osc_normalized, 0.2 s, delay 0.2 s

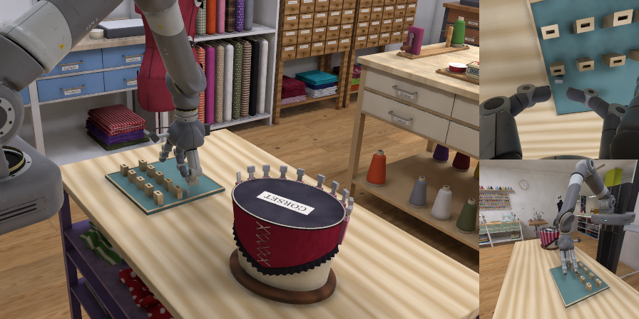R 612 157 840, 0 -1 -100, 31 95 -1, 23, tips 0 -24 158, 30 124 157, 0 22 160, -30 123 158. Base. Camera -201 -898 1520, 63 65 -42, 73 -68 4

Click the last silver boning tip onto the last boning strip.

[0.004, -0.003, -0.017, 0.000, 0.000, 0.000, 0.70, 0.000, 0.000, 0.000, 0.000, 0.000, 0.000, 0.000, 0.000, 0.000, 0.000, 0.000, 0.000, 0.000, 0.000, 0.000]
